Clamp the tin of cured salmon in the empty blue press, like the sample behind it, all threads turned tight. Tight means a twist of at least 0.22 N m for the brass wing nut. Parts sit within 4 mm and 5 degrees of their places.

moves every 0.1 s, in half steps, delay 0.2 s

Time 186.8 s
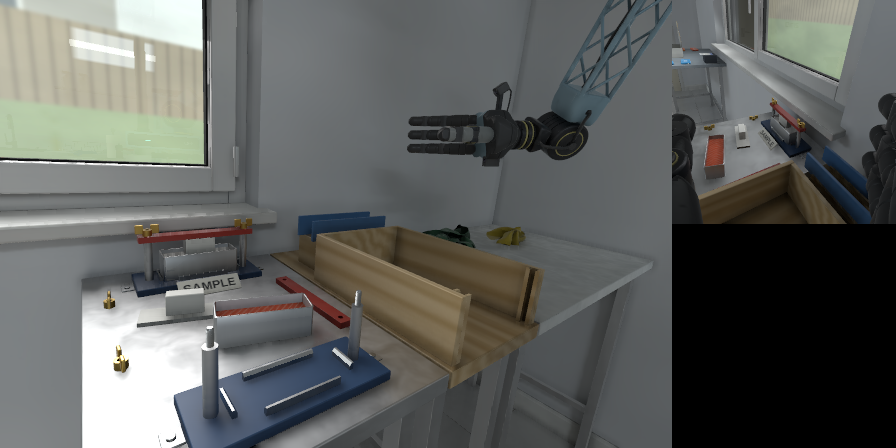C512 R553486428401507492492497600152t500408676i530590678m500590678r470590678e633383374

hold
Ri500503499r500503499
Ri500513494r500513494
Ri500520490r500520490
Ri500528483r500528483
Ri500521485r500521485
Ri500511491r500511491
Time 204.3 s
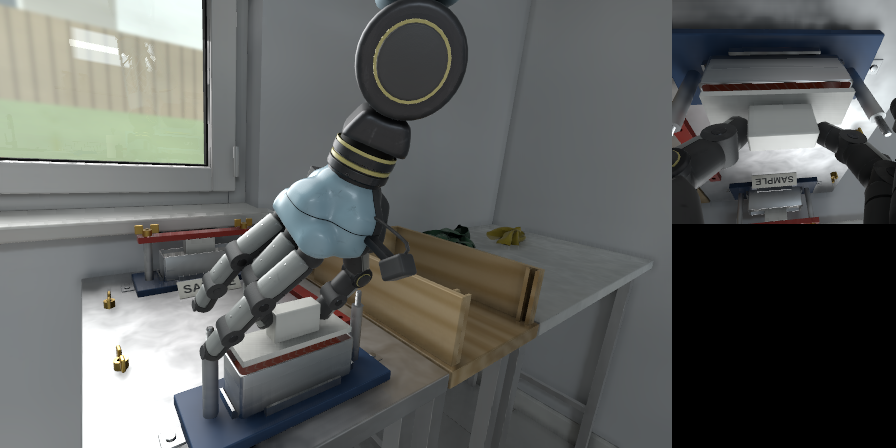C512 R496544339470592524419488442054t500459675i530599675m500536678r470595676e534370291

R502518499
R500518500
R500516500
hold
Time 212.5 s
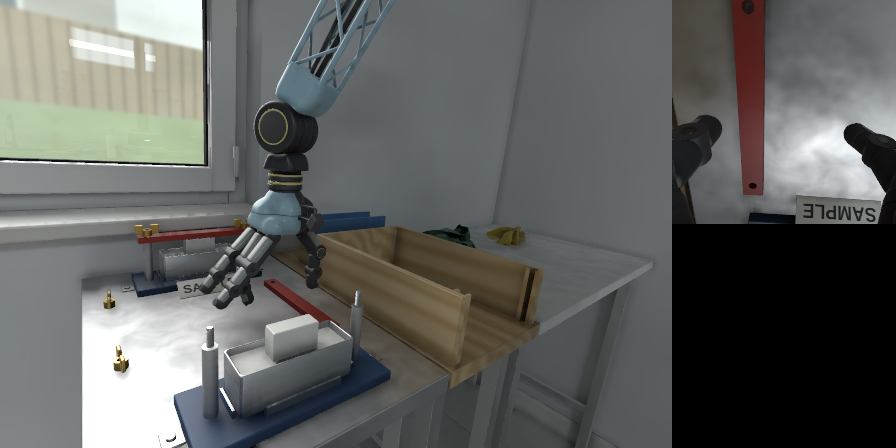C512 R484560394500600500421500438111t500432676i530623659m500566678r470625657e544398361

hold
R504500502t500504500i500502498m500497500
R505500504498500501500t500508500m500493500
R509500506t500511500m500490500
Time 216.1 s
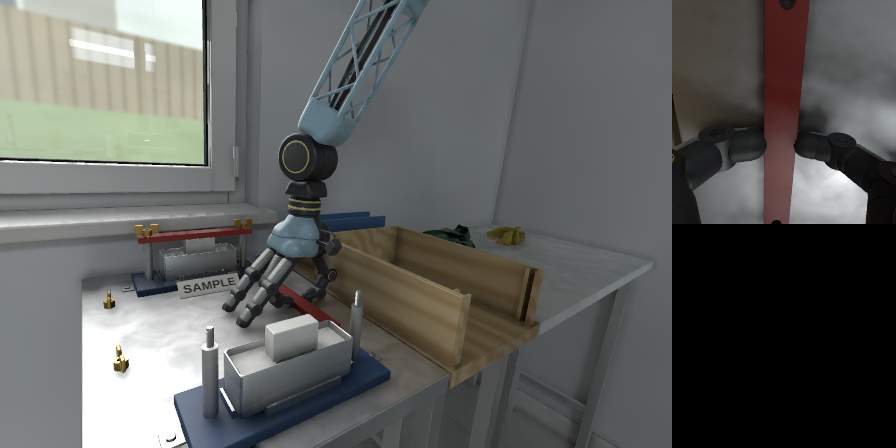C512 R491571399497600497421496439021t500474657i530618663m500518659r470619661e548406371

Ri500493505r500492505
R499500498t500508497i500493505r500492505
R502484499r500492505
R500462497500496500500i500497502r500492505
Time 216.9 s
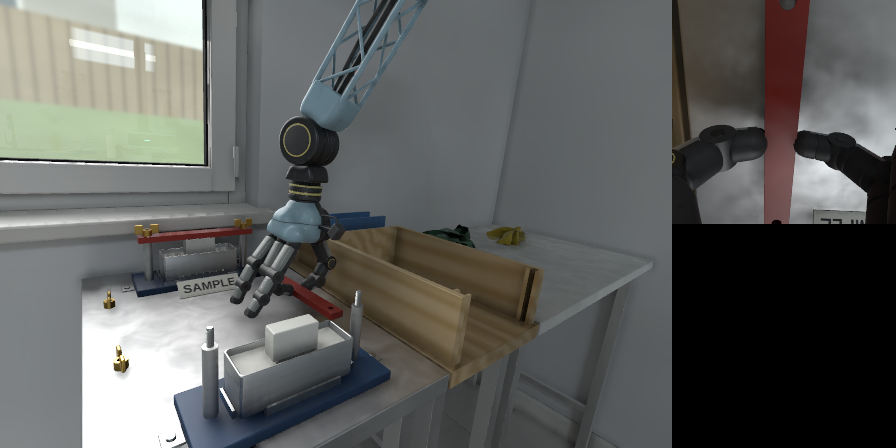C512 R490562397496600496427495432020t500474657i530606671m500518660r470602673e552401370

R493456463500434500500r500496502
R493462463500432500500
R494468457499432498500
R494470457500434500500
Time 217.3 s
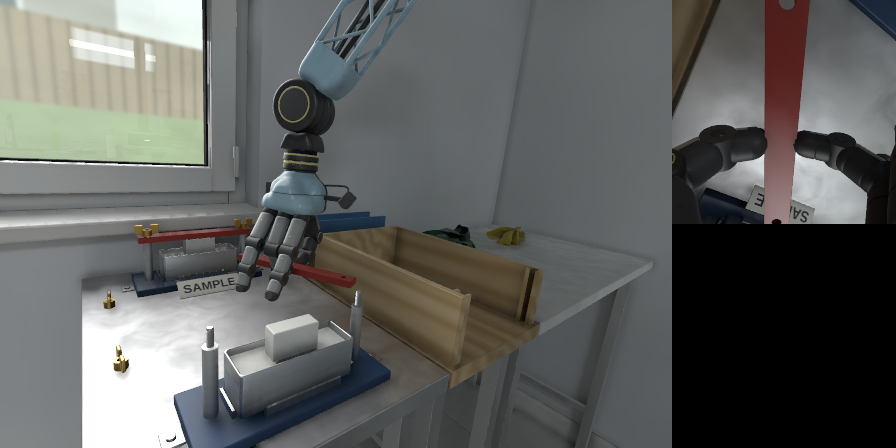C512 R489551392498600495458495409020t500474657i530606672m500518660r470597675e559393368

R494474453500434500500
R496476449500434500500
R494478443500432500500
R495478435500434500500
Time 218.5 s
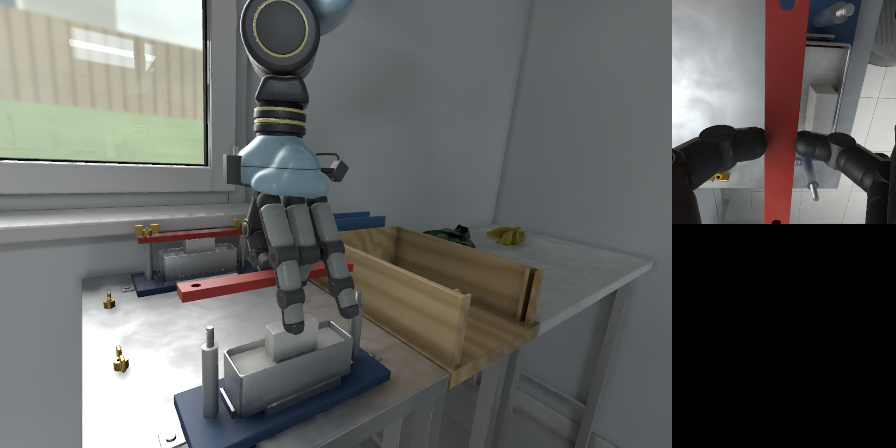C512 R490539348503600497558496419020t500474657i530606672m500518660r470595677e560381357

hold
hold
R500498500
R504498495
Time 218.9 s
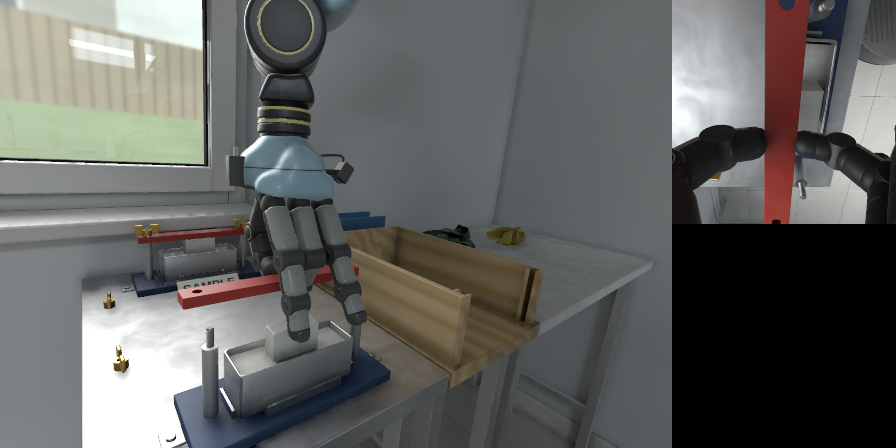C512 R491539345503600496558495419020t500474657i530606672m500518660r470595677e561380355

R511498487
R517500478503500500500
R520502473
R519506474503500500500
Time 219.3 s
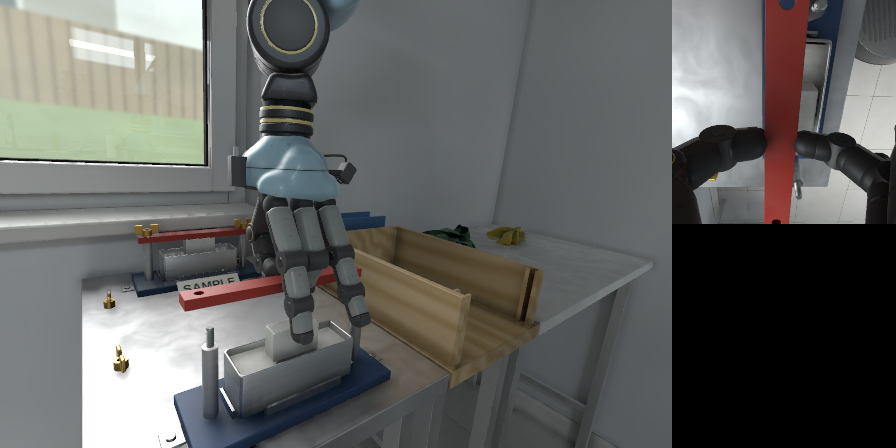C512 R492539344503600496558495419020t500474657i530606672m500518660r470595677e561379355

R514514482
R507516490
R502514496
R503510500
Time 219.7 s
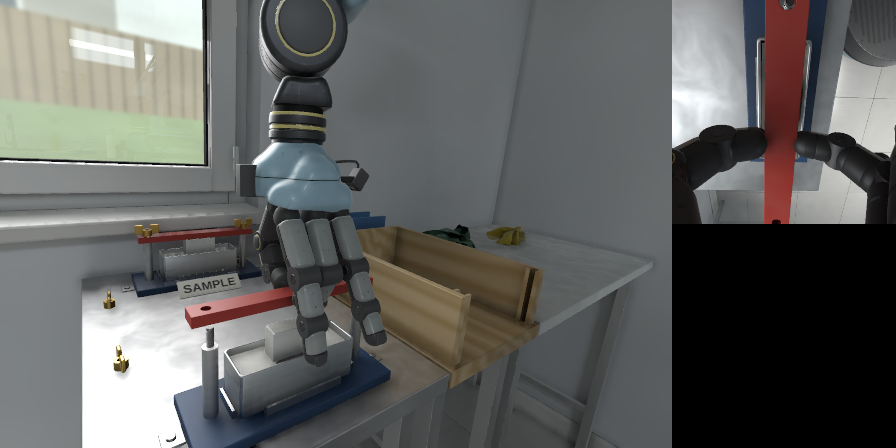C512 R495540340503600498558497419020t500474657i530606672m500518660r470595677e559377351

R505506504
R505506504
R503510500
R499512498
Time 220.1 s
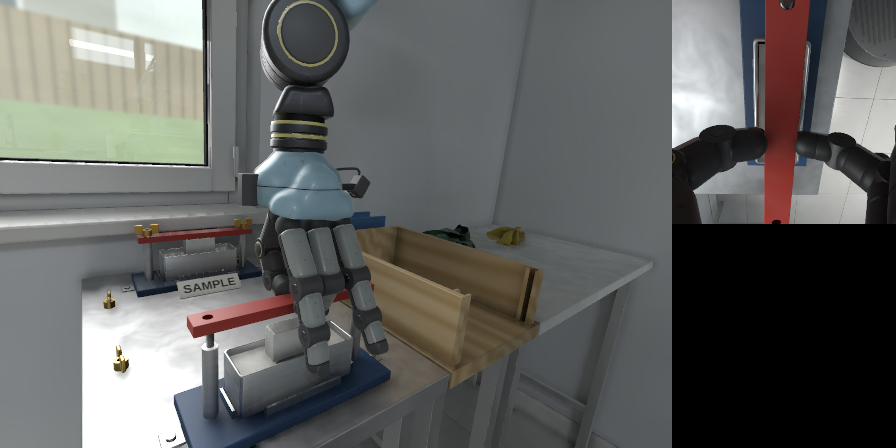C512 R496543340503600498558497419020t500474657i530606672m500518660r470595677e558378352

R499514498
R500516500
R500514500
R500510500
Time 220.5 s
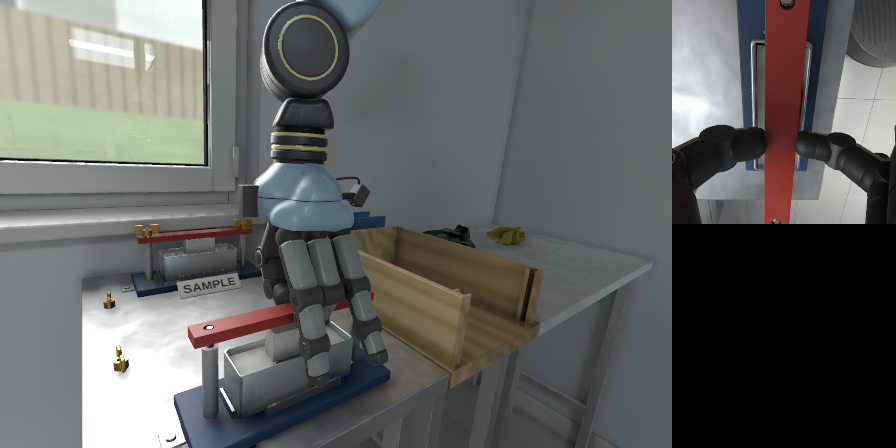C512 R496546339503600498558497419020t500474657i530606672m500518660r470595677e556380352

hold
hold
hold
Ri500502499m500491496
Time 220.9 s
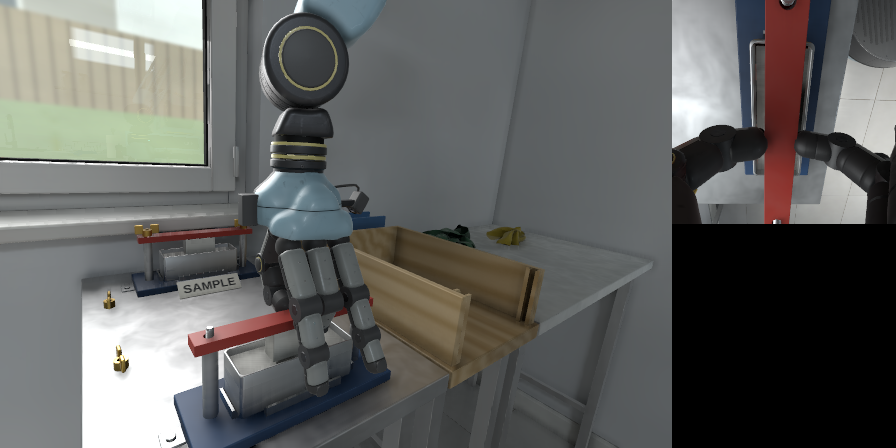C512 R496548339503600498558497419020t500474657i530606672m500518660r470595677e555381352

R500500500t500503503i500501499m500497504r500499500
Rt500481518i500495502m500521518r500498501
Rt500449522i500489505m500551522r500497501
Rt500442515i500486506m500565512r500497501
Rt500451502m500550500
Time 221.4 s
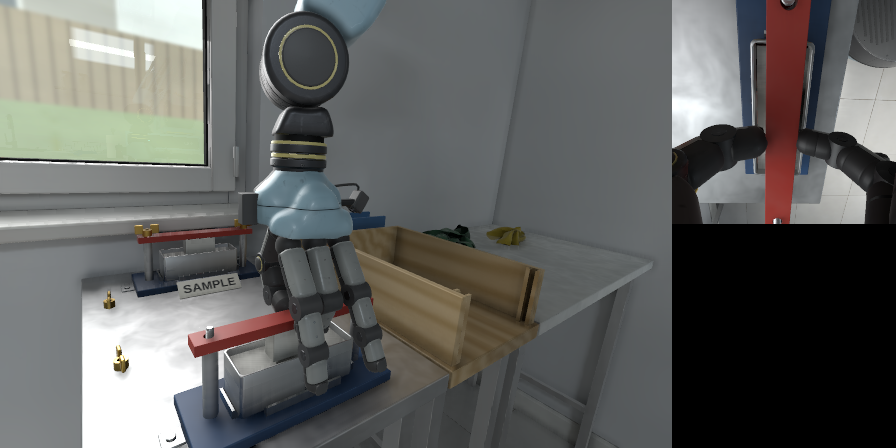C512 R496547340503600498558497419027t500472663i530605672m500522667r470594677e555381352

Rt500474496
Rt500487497m500510497
Rt500494498
Rt500500499i500497500m500499499r500498500
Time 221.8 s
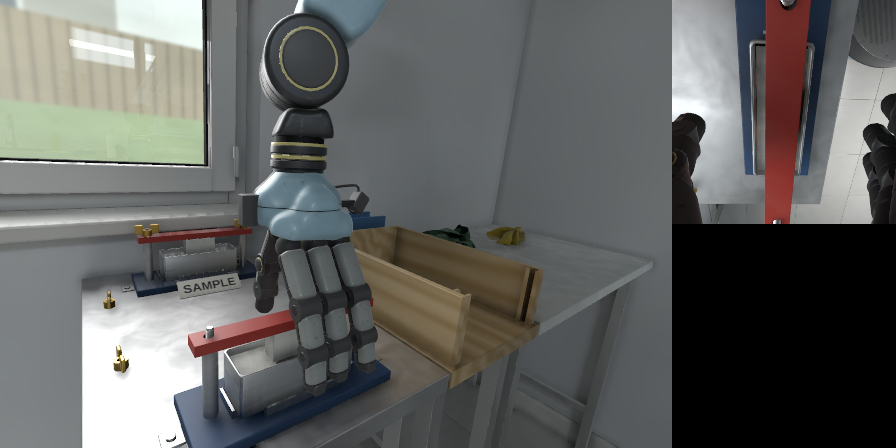C512 R496548339503600498558497419151t500413678i530592678m500587679r470591678e555381352

R500498500t500505499i500494500m500495499r500494500
R500494500t500508500i500492500m500492500r500491500
R500482500t500510500i500491500m500491500r500490500
R498468501t500510500i500490500m500490500r500490500
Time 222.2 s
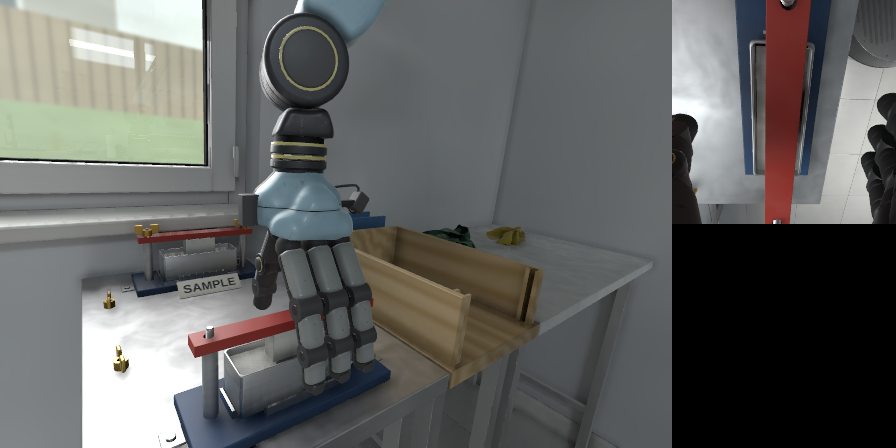C512 R496548339503600498558497419152t500411676i530588678m500587678r470588678e555381352

R490454503t500509500i500490500m500489500r500490500
R473448504500498500500t500507500i500489500m500489500r500490500
R443452506t500506500i500489500m500489500r500489500
R418462509500496500500t500506499i500489500m500489500r500489500
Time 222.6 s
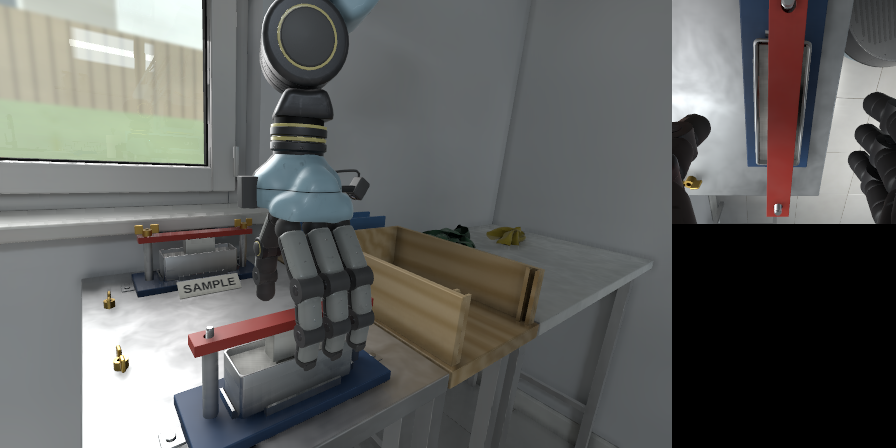C512 R495542340502600498558497419129t500422677i530575678m500574678r470575678e558378351

R398476511t500507499i500489500m500489500r500489500
R393488512500496500500t500507499i500489500m500489500r500489500
R393500512501496502500t500508500i500489500m500489500r500488500
R394512514501496502500t500509500i500490500m500490500r500490500
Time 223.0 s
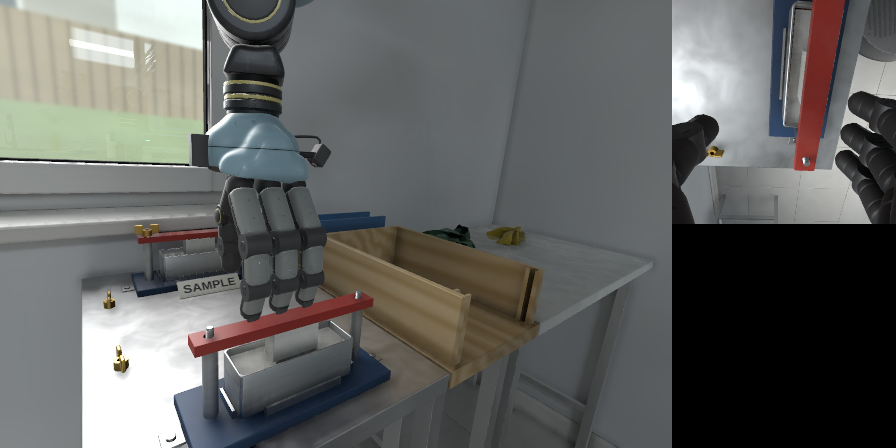C512 R481534342503600498560497420108t500430676i530562678m500561678r470561678e556380352

R396524513501496502500t500510500i500495500m500495500r500495500
R399538510501496502500t500511500i500496500m500497500r500497500
R409554511t500511500
R421568510502498503500t500501500m500497500r500497500
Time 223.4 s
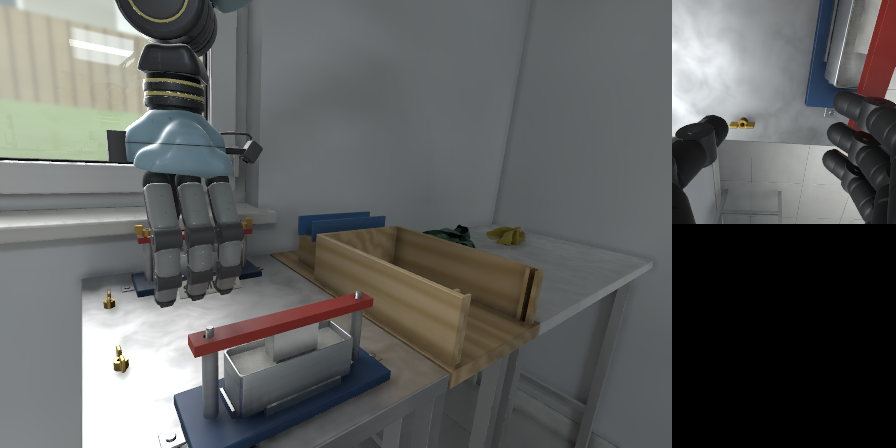C512 R459535344503600498562496422087t500439676i530550678m500549678r470550678e544391355

R440578508t500510499i500492499m500492499r500492499
R459582505t500502500i500499500m500499500r500499500
R481570504t500504500i500499500m500499500r500499500
R494550502i500503500m500504500r500504500
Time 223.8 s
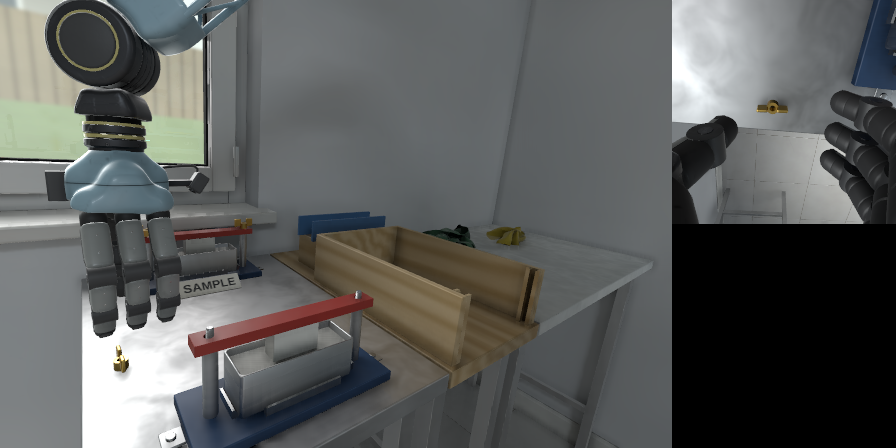C512 R442548346503600498563497423076t500447676i530547678m500546678r470546678e531407355

R500524500
Rm500502500r500502500
R500500500
hold
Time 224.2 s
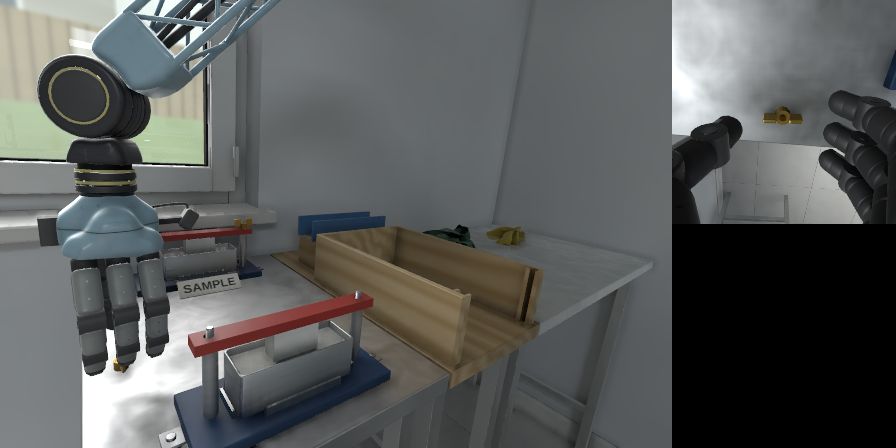C512 R440559347502600499563498423074t500450676i530547678m500547678r470547678e526415356

hold
R502508499500498500500t500503500i500497500m500497500r500497500
R502518499t500507500i500493500m500493500r500493500
R500526497t500510500i500490500m500490500r500490500
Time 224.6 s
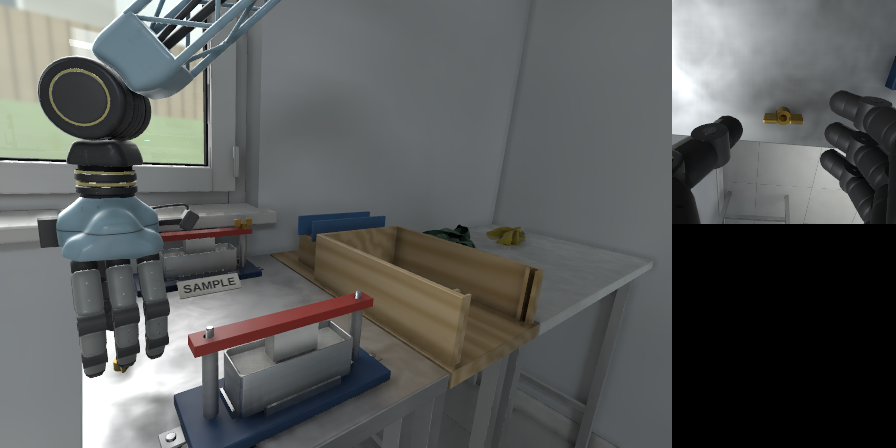C512 R440559347502600499564498423074t500450676i530547678m500548678r470548678e526415355

R499526498t500512500i500488500m500489500r500489500
R500522497t500512500i500488500m500488500r500488500
R500518500t500512500i500489500m500488500r500488500
R501510502t500507498i500497499m500496499r500496499
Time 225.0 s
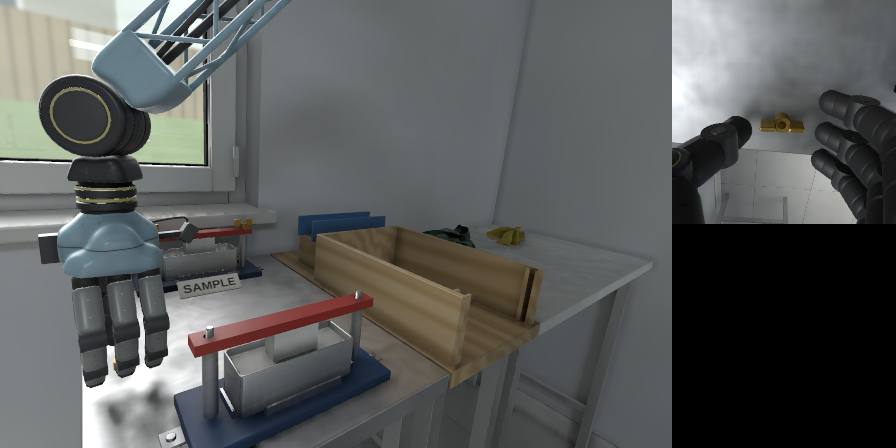C512 R440564346502600499564498423053t500461676i530536678m500537678r470537678e524418356

Rt500517495i500492498m500492498r500492498
Rt500526490i500487496m500487496r500488496
Rt500525491i500487497m500483496r500487497
Ri500490498m500478494r500490498
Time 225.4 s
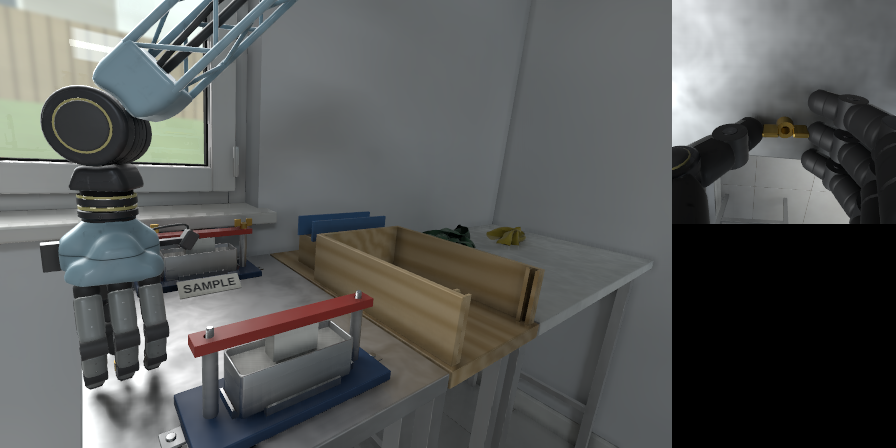C512 R440566346502600499564498423038t500470675i530529677m500531678r470529677e523419356

Rt500514496i500496500m500479495r500496500
Rt500509498i500500501m500480496r500500501
Rt500505499m500490498
R500498500t500501499i500501499m500500501r500501499
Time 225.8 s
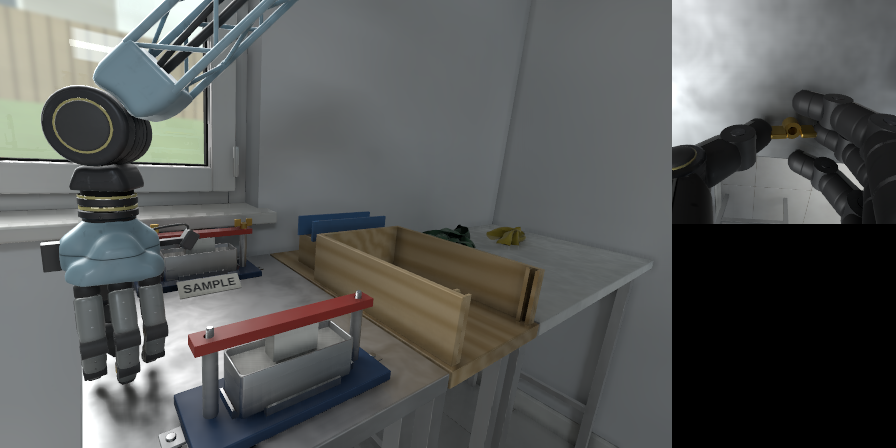C512 R440566346502600499564498423036t500477673i530515674m500537679r470516674e523419356

Rt500501499i500501499m500501500r500501499
R500498500t500500499i500502500r500502500
Rt500499499i500502500m500500499r500502500
Ri500502500m500500499r500502500
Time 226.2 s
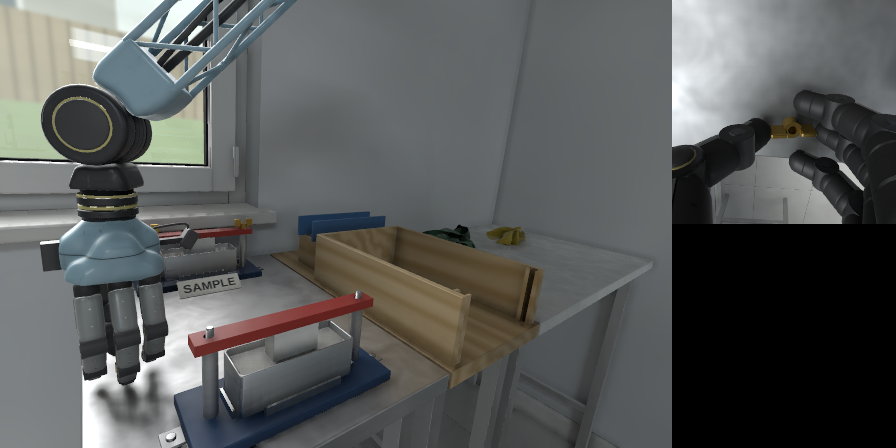C512 R440565346502600499564498423039t500476674i530516674m500539680r470517674e523419356

R500492500t500495500i500506500m500504499r500506500
R500480500t500487501i500515502m500507499r500514502
R500470500t500483502i500519503m500509499r500519503
R500466500t500483502i500519503m500509499r500519503
